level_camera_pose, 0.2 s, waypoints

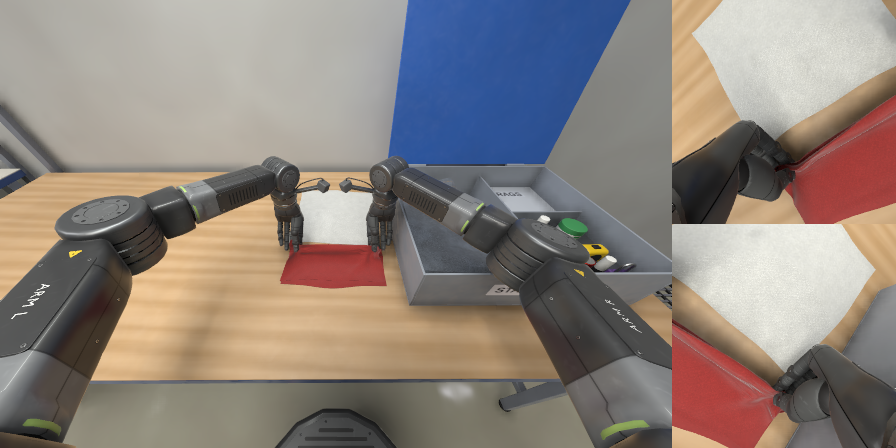R 109 496 423, 0 79 -62, 0 62 79, 0, tips 15 40 124, 22 52 126, 3 49 126, -13 48 121, -28 50 110. L -115 497 422, 0 79 -62, 0 -62 -79, 0, tips 17 -41 123, 23 -52 126, 3 -46 125, -13 -48 122, -28 -50 109. Base. Head 0 38. Camera 526, 0 69 72, 100 0 0
R527624356500579438500562579000t500500500i500500500m500500500r500500500l500500500 L471624356500579438500438421000t500500500i500500500m500500500r500500500l500500500 B500500500 E500500

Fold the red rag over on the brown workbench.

R527623357500579438500562579039t500476499i498526498m502526498r501521500l500520500 L471623357500579438500438421041t498525501i497476497m501471500r500477500l500477500
